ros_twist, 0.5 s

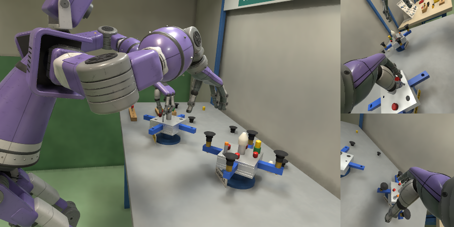R 433 -369 251, 0 0 -100, 100 0 0, 96, tips 15 -12 123, 21 106 124, 4 106 125, -13 107 122. L 466 -78 147, -1 -3 -100, -42 91 -2, 7, tips 15 -35 124, 24 -56 126, 5 -59 125, -10 -43 56. Base. Camera -81 -939 468, 53 79 -31, 84 -54 6

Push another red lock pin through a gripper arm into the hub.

right_twist: {linear: {x: 0.000, y: 0.000, z: 0.000}, angular: {x: 0.00, y: 0.00, z: 0.00}}
right_gripper: {position: 0.096}
right_thumb: {thumb_x: 0.000, thumb_y: 0.000, thumb_z: 0.000}
right_index: {index_x: 0.000, index_y: 0.000, index_z: 0.000}
right_middle: {middle_x: 0.000, middle_y: 0.000, middle_z: 0.000}
right_ring: {ring_x: 0.000, ring_y: 0.000, ring_z: 0.000}
left_twist: {linear: {x: 0.000, y: 0.000, z: -0.022}, angular: {x: 0.00, y: 0.00, z: 0.00}}
left_gripper: {position: 0.000}
left_thumb: {thumb_x: 0.000, thumb_y: 0.000, thumb_z: 0.000}
left_index: {index_x: 0.000, index_y: 0.000, index_z: 0.000}
left_middle: {middle_x: 0.000, middle_y: 0.000, middle_z: 0.000}
left_ring: {ring_x: 0.000, ring_y: 0.000, ring_z: 0.000}
cmd_vel: {linear: {x: 0.000, y: 0.000}, angular: {z: 0.000}}
